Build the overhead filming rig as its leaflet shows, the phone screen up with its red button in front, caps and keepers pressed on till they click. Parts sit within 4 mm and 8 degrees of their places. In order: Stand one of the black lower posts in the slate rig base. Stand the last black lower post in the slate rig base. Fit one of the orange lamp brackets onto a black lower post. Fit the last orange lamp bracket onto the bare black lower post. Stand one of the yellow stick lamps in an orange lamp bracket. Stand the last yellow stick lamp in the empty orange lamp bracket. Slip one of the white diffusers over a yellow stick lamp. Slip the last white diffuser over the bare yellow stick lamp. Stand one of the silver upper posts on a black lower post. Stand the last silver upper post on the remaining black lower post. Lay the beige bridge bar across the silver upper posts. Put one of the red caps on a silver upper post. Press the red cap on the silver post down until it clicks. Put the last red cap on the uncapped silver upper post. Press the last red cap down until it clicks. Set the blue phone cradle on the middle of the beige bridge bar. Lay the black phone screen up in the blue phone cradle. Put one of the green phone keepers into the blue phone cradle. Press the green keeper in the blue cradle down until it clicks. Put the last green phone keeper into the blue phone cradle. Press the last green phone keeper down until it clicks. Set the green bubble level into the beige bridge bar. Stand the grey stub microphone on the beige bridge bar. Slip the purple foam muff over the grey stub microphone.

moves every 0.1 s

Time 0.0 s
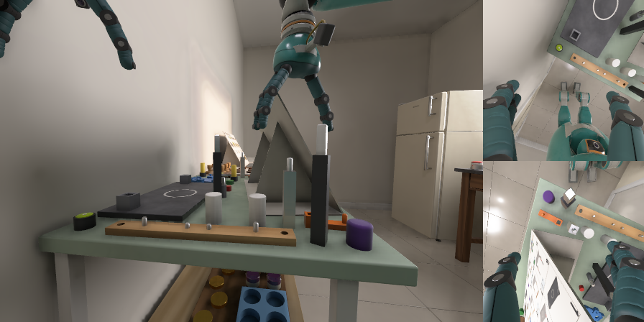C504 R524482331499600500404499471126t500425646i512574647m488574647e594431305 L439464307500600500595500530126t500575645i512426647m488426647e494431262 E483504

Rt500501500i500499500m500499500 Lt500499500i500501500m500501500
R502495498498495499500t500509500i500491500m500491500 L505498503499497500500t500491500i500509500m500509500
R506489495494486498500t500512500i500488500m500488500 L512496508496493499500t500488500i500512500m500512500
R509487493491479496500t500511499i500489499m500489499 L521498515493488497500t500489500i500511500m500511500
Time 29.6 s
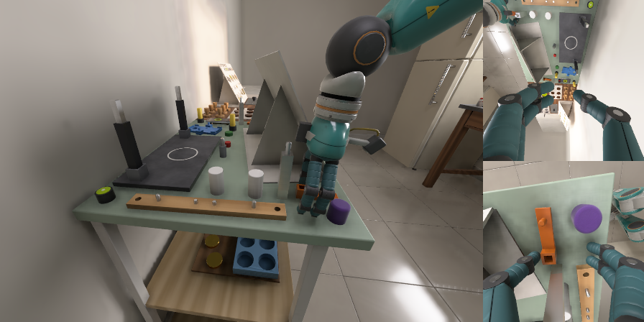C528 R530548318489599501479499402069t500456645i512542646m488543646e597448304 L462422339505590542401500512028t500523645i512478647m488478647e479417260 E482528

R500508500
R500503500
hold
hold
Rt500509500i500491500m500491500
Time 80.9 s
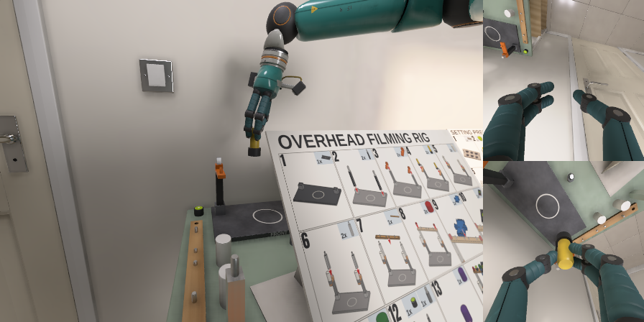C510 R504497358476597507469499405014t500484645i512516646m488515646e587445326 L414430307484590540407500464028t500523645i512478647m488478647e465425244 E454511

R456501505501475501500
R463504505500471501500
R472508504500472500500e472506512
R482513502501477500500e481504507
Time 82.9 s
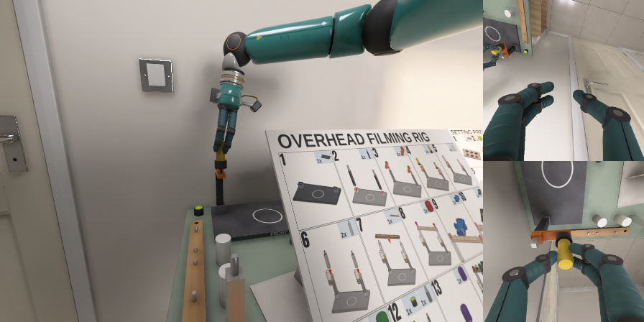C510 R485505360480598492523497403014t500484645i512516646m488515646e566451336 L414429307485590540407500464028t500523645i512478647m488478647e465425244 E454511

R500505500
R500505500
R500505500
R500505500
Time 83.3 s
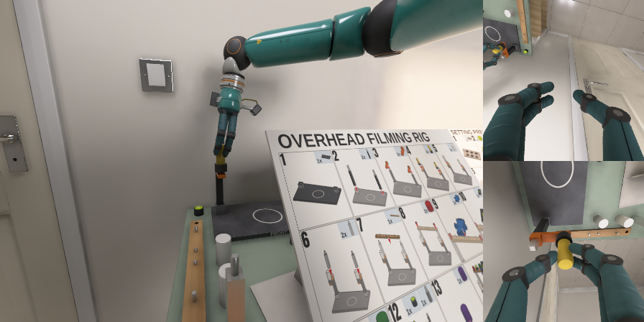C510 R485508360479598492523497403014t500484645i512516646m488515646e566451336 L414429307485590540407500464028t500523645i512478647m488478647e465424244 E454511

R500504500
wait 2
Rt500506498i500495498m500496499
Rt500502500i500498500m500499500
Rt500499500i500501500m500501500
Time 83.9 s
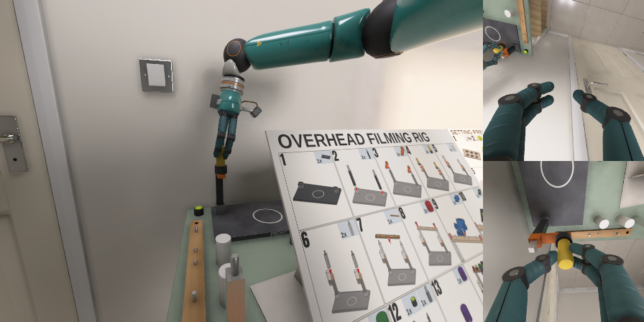C510 R485508360479598492523497403015t500484645i512516647m488516646e566452336 L414429307485590540407500464028t500523645i512478647m488478647e465425244 E454511

Rt500498500i500502500m500502500
Rt500497500i500503500m500503500
Rt500496500i500504500m500504500
Rt500488500i500511500m500512500
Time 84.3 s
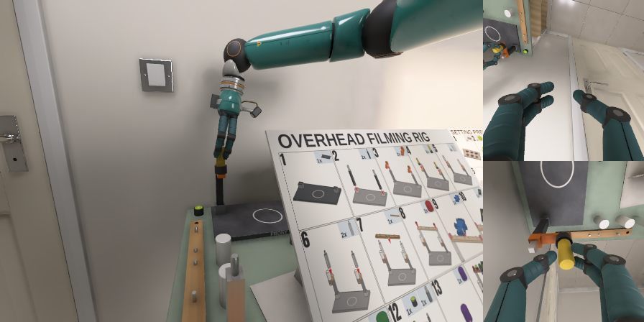C510 R485509360480598492523497403022t500481645i512520647m488519646e566452336 L414429307485590540407500464028t500523645i512478647m488478647e465425244 E454511

R500499500
Rt500492500m500507500
hold
hold
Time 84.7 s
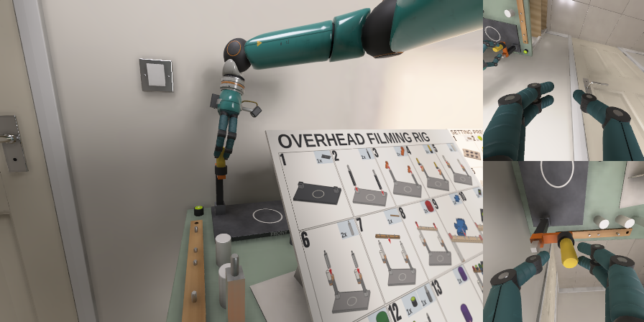C510 R485508360479598492523497403042t500470645i512529647m488529646e566452336 L414429307485590540407500464028t500523645i512478647m488478647e465424244 E454511

hold
R500499500
hold
R500497500
R500488500
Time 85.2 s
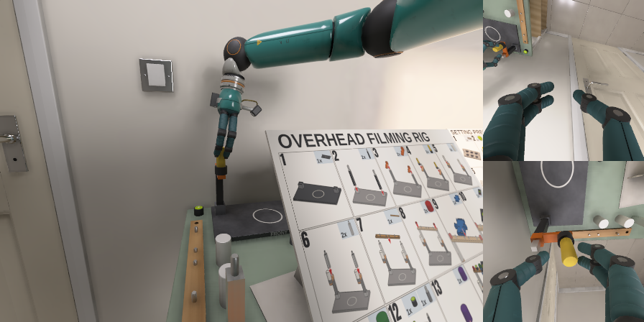C510 R485507360480598492523497403042t500470645i512529647m488529646e566451336 L414429307485590540407500464028t500523645i512478647m488478647e465424244 E454511

R499479500500499499500
R496479497500494498500
R491486491501488497500
R485502479502482495500
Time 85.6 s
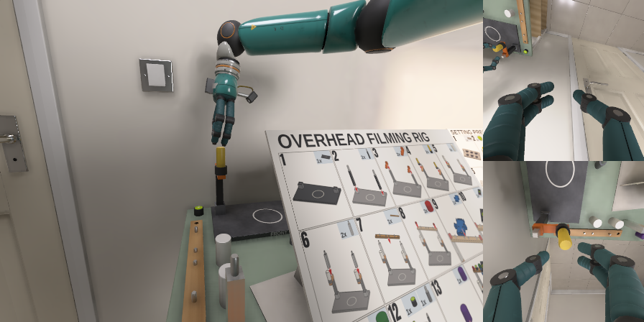C510 R483500358484598491535498406042t500470645i512529647m488529646e563449336 L414429307485590540407500464028t500523645i512478647m488478647e465424244 E454511

R481518467503477494500
R487532461503478495500
R497539460502482496500
R508544464502485497500
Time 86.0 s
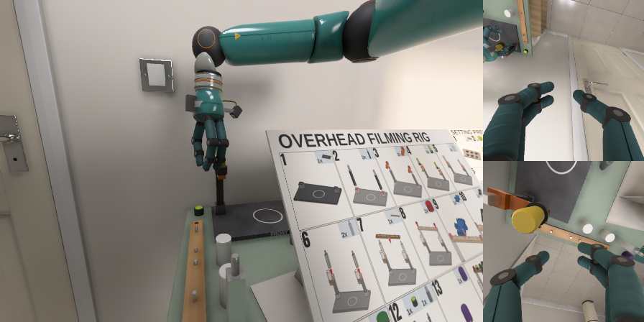C510 R479514341494600492561498421042t500470645i512529647m488529646e557453338 L414429307485590540407500464028t500523645i512478647m488478647e465425245 E454511

R514546468502487497500e506509501
R517543475501488497500
R516539480502487498500
R513535485502485498500
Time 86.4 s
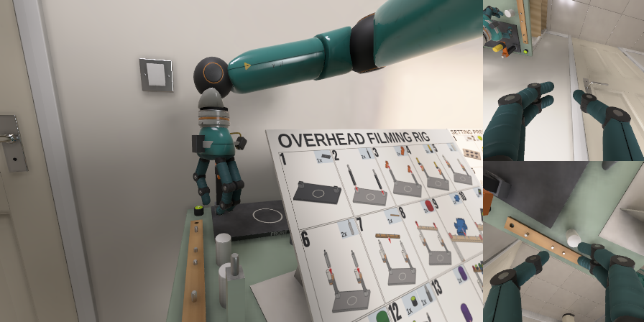C510 R486533331499600495575498434042t500470645i512529647m488529646e559457338 L414429307485590540407500464028t500523645i512478647m488478647e465424244 E454511

R510531489503485498500
R506525493502488498500
R503519495502492499500
R501510498
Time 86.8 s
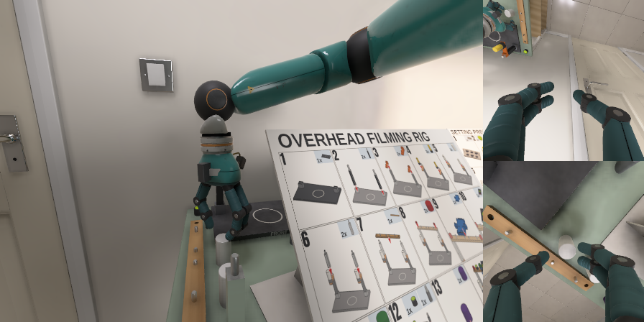C510 R488542328502600499584498446042t500470645i512529647m488529646e558462339 L414429307485590540407500464028t500523645i512478647m488478647e465424244 E454511

hold
hold
R502508498499500499500
R503515497
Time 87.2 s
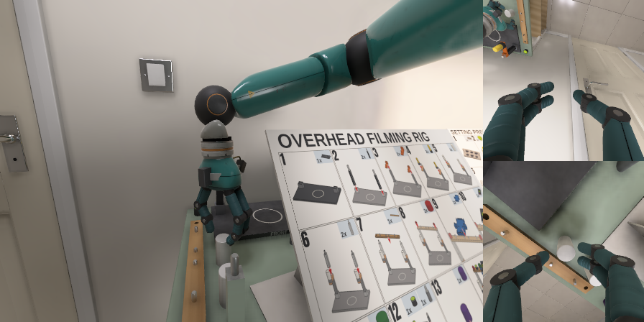C510 R489545328503600498584497446042t500470645i512529647m488529646e558463339 L414429307485590540407500464028t500523645i512478647m488478647e465424244 E454511

R502517497
R500513499
R500508500
hold
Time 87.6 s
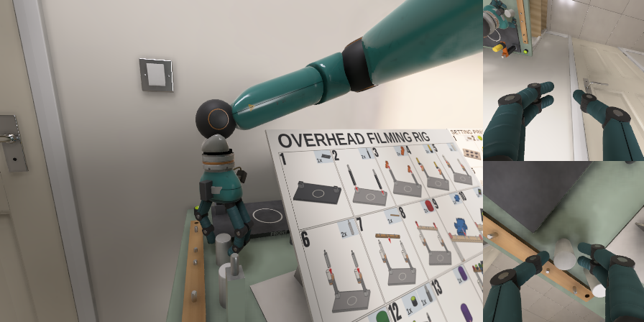C510 R489550328503600498584497447042t500470645i512529647m488529646e557466339 L414429307485590540407500464028t500523645i512478647m488478647e465424244 E454511

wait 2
Rt500508500i500491500m500492500
Rt500501500i500498500m500499500
Rt500505499i500496499m500496499
Rt500505500i500494500m500495500
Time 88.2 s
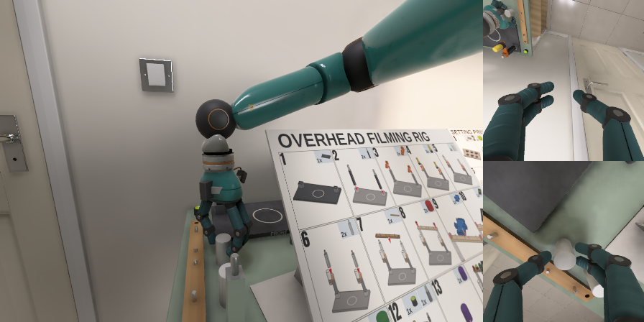C510 R489550328503600498584497446035t500473645i512525647m488526646e557466339 L414429307485590540407500464028t500523645i512478647m488478647e465424244 E454511

Rt500504500i500495500m500496500
Rt500504500i500495500m500496500
Rt500500501i500499500m500501500
Rt500504499i500496499m500497500
Rt500508498i500494498m500494499
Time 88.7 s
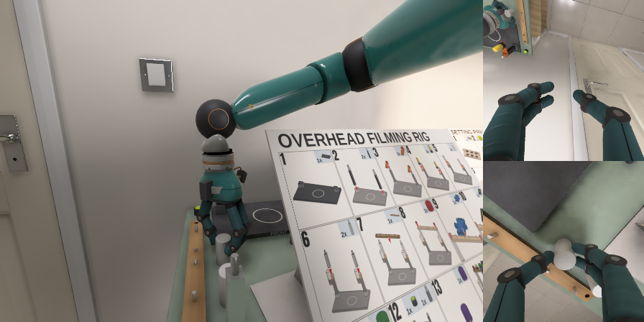C510 R489550328503600498584497446026t500478645i512520647m488522646e557466339 L414429307485590540407500464028t500523645i512478647m488478647e465424244 E454511

Rt500507498m500495499
R500494500t500507498i500494499m500495499
R500484500
R499472503
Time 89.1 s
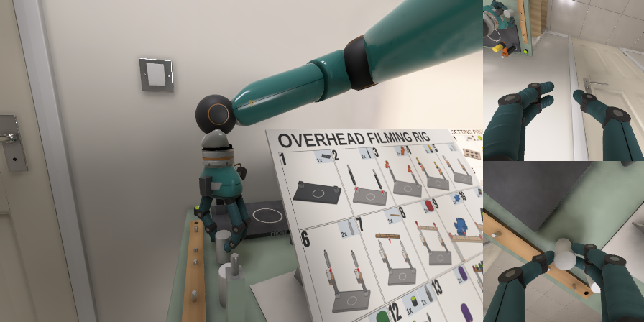C510 R489546328503600498584497446023t500479645i512519647m488520646e558464339 L414429307485590540407500464028t500523645i512478647m488478647e465424244 E454511

R499463506501500500500t500507498i500494498e506480498
R498456511e505477497
R497450516501500500500
R497446520501500500500
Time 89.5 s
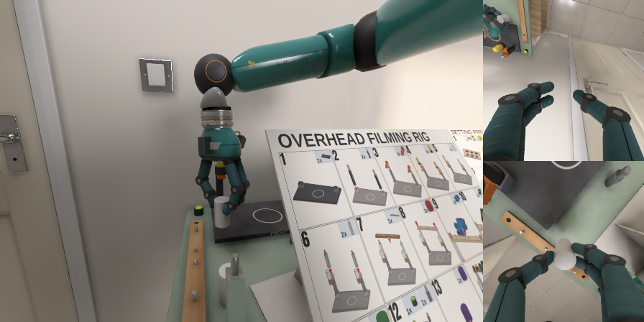C510 R488528332502600500584498446023t500480645i512519647m488520646e560456338 L414429307485590540407500464028t500523645i512478647m488478647e465424244 E454511

R497445520
R496445522501500500500t500508497i500493498m500494498
R496446523t500509497
R496451523501500500500t500510497i500492498m500493498
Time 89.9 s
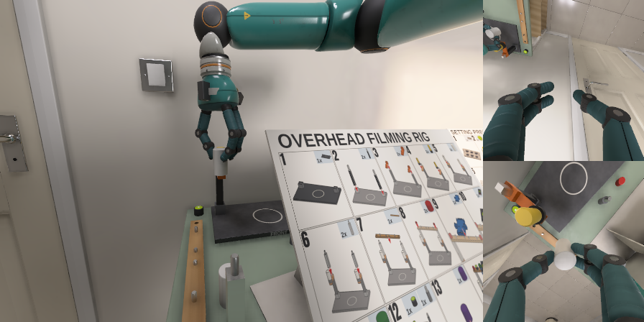C510 R487504341502600501585499447023t500480645i512519647m488520646e560448336 L414429307485590540407500464028t500523645i512478647m488478647e465424244 E454511

R495458524m500492498e489486498
R496468526502500499500i500491497
R497479527
R497492524502500500500
